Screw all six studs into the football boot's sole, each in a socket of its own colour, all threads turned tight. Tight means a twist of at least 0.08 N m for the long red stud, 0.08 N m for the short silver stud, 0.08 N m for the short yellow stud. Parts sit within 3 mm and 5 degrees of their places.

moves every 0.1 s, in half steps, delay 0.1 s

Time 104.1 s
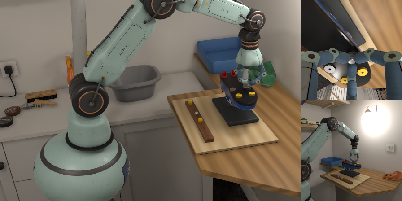C527 R579655574499600500548500412011t500487632i512506632m488507632e501563549

R498502499500616500500
R498502499500614500500
R498502499500616500500
R498502499500610500500t500502499i496499498m503497498
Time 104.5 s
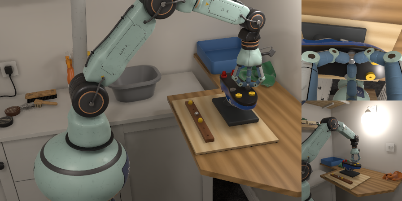C527 R579655574500600500474500403011t500487632i512506632m488507632e501563549

R500500500500570500500t500501499i499500499m501499499
R500498500500530500500t500499500i501501500m499501500
Rt500497500i503502500m497502500
Rt500496500i504502500m496502500
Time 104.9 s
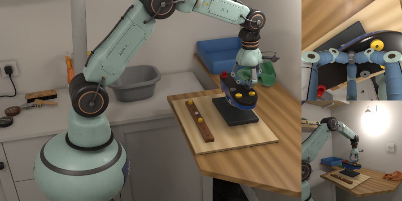C527 R579654574500600500420500440011t500486632i512506632m488507632e501563549

hold
Rt500498500
R500500500500492500500i501501500
R500500500500452500500
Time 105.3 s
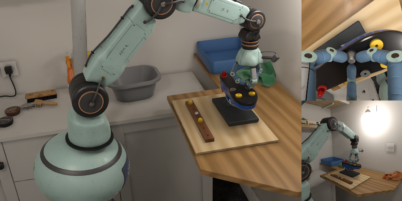C527 R579654574500600500420500440019t500482632i515508632m484509632e501563549

R500500500500408500500
R500500500500388500500
R500500500500384500500
R500500500500386500500
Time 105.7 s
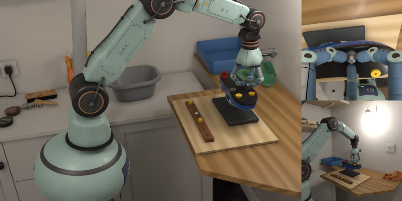C527 R579654574500600500465500406020t500482632i516509632m484509632e501563549

R500500500500386500500
R500500500500384500500
R500500500500384500500
R500500500499384502500
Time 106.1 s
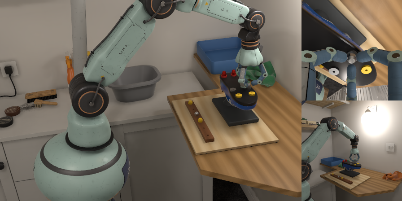C527 R579654574500600500549500413020t500482632i516509632m484509632e501563549

R500500500499384502500
R500502500500386500500
R500500500500384500500
R500500500500384500500
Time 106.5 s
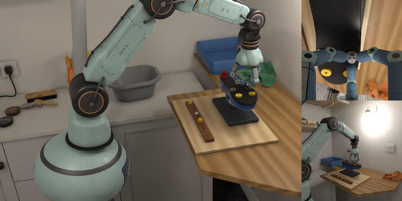C527 R579654574500600500598500482020t500482632i516509632m484509632e501563549

R500500500500386500500
R500500500500386500500
R500500500500386500500
R500500500498386499500
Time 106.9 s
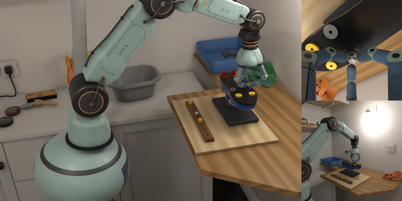C527 R579654574500600501577500564020t500482632i516509632m484509632e501563549

R500500500498386499500
R500500500499386502500
R500500500499384502500
R500500500500384500500
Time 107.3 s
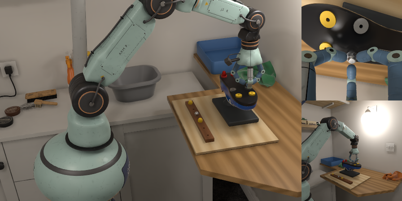C527 R579654574500600500500500600020t500482632i516509632m484509632e501563549

R500500500500382500500
R500502500500386500500
R500504500500392500500t500505500i496498500m504498500
R500504500500428500500
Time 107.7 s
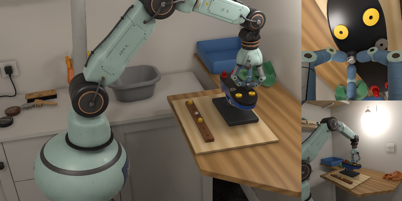C527 R579654574499600500431499572020t500482632i516509632m484509632e501563549

R500502500500468500500t500505500m504498500
Rt500502500i496498500m504498500
Rt500499500i499500500m501500500
Rt500501498i497498498m503498497
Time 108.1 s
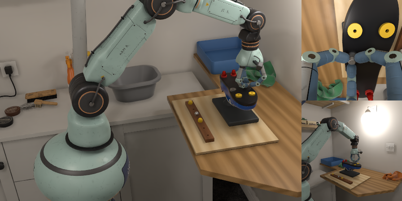C527 R579655574499600500407499536013t500486633i513507632m487507633e501563549

Rt500503498i496498497m505498496
R500500500500508500500
R500500500500548500500
R500500500500592500500i496498498
R500500500500610500500m504497498
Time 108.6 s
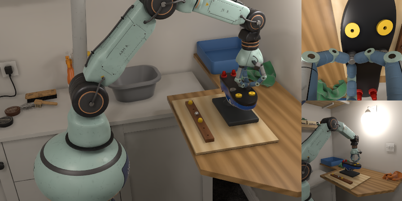C527 R579655574499600500413499550011t500487632i512507632m488507632e501563549

R500500500500616500500
R500500500500616500500
R500500500500614500500
R500500500500614500500
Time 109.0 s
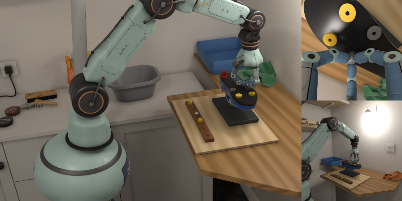C527 R579655574500600500481500598011t500487632i512507632m488507632e501563549

R500502500500616500500
R500502500500614500500
R500502500500616500500
R500502500501614498500
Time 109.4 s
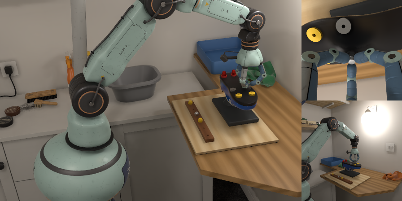C527 R579655574500600500563500577011t500487632i512507632m488507632e501563549

R500502500501614498500
R500502500500616500500
R501502498500614500500
R501502498500614500500
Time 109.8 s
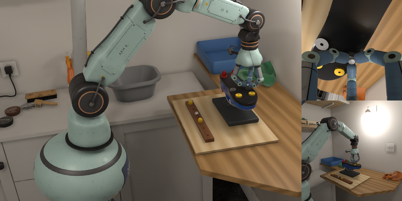C527 R579655574500600500600500501011t500487632i512507632m488507632e501563549

R500502500501614498500
R500502500501616498500
R498502499502616501500
R500502500502618501500
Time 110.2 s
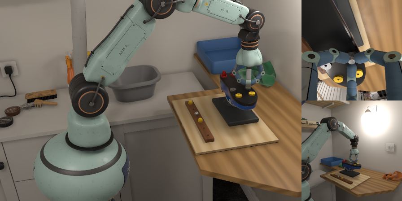C527 R579655574500600500574500433011t500487632i512507632m488507632e501563550

R500502500500618500500
R498502499500614500500
R498502499501616498500
R500502500501616498500
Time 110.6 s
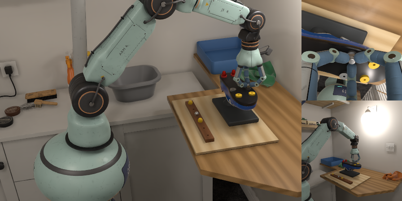C527 R579655574500600500484500401011t500487632i512507632m488507632e501563549

R500502500500608500500t500502499i497498498m502497498
R500500500500570500500t500501499i499499499m501499499
R500498500500532500500t500499500i501501500m499501500
Rt500497500i503502500m497502500
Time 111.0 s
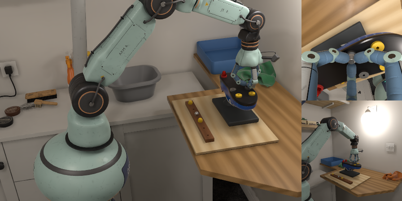C527 R579655574500600500422500438011t500486632i512506632m488506632e501563549

Rt500496500i503502500
Ri503502500m497502500
hold
R500500500500492500500
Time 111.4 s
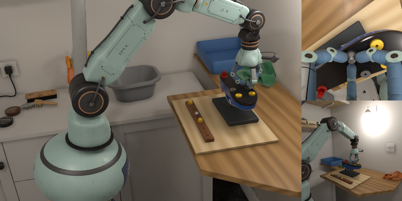C527 R579655574500600500420500440017t500483632i514508632m486508632e501563549

R500500500500452500500
R500500500500408500500
R500500500500390500500
R500500500500386500500
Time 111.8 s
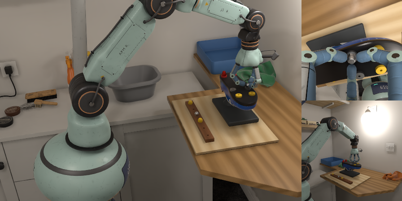C527 R579655574500600500446500416020t500482632i515509632m484509632e501563549

R500500500500386500500
R500500500497384501500
R500500500497384501500
R500500500500386500500
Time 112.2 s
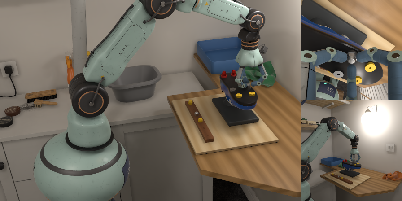C527 R579655574500600500530500404020t500482632i515509632m484509632e501563549

R500500500500384500500
R500500500500386500500
R500500500499384502500
R501500498499384502500
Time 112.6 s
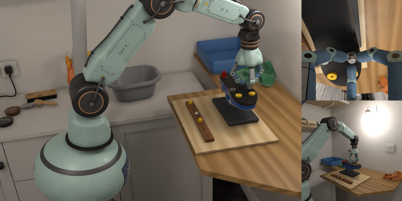C527 R579655574500600500592500461020t500482632i515509632m484509632e501563549

R500500500500386500500
R500500500500386500500
R500500500500382500500
R500500500499384502500
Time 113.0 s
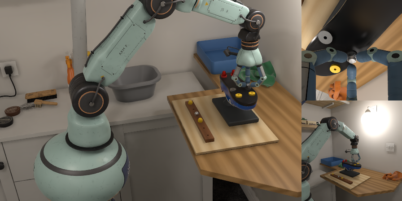C527 R579654574500600500589500545020t500482632i515509632m484509632e501563549

R500500500498384499500
R500500500500384500500
R500500500499386502500
R500500500500384500500
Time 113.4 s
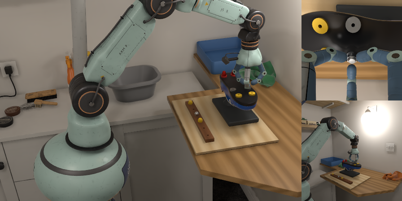C527 R579654574500600500522500598020t500482632i515509632m484509632e501563549

R499500502500386500500
R500500500498386499500
R500502500498386499500
R500504500500392500500t500505500i496498500m504498500
